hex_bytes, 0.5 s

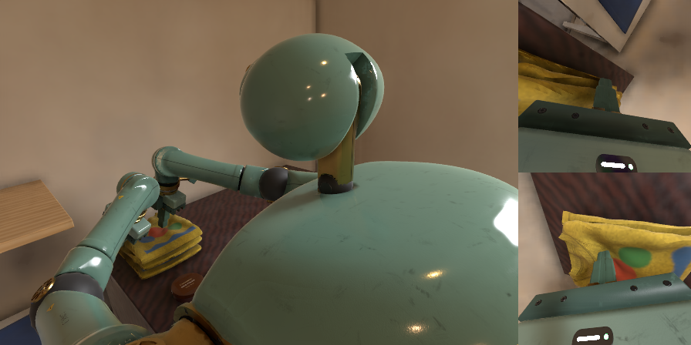R -309 420 763, -29 94 17, 82 33 -47, 0. L -404 427 676, -52 82 24, -74 -58 34, 0. Base. Camera 487, -2 35 94, 100 6 0

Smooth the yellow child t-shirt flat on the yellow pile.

800800800800800800FF97B07E87EE80B7D485BFF8800800800
